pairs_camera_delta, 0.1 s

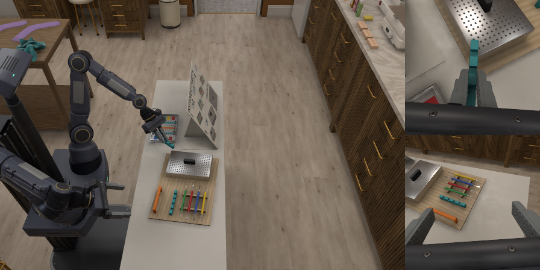R -281 236 1190, 78 18 60, 33 69 -64, 110. L -189 23 1646, 50 82 28, -64 57 -52, 11. Base. Camera 1306, -1 -68 -73

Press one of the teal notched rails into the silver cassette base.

R: position x=+0 y=+0 z=+0 rotation rx=+0.0 ry=+0.1 rz=+0.0 | L: position x=-5 y=-42 z=+50 rotation rx=+0.5 ry=-8.8 rz=-8.5 grip=-11 | base forward=+0 left=+0 turn_left=+0.0
